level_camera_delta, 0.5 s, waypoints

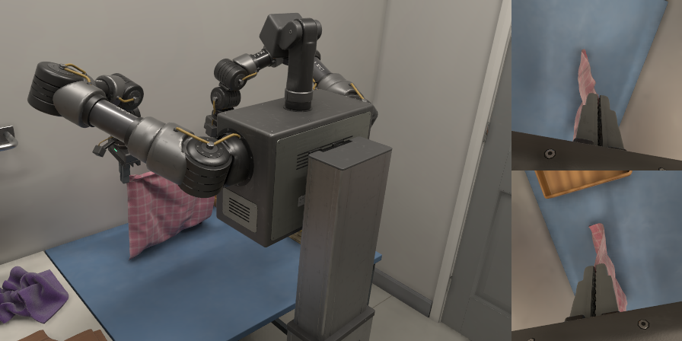R -111 650 1553, -16 98 12, 62 20 -76, 2. L -364 651 1341, -9 98 18, -63 -19 75, 2. Base. Camera 1755, 2 41 91, 100 -4 0

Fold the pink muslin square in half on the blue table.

R545564446488500490501 L545565446488500490498 B500500500
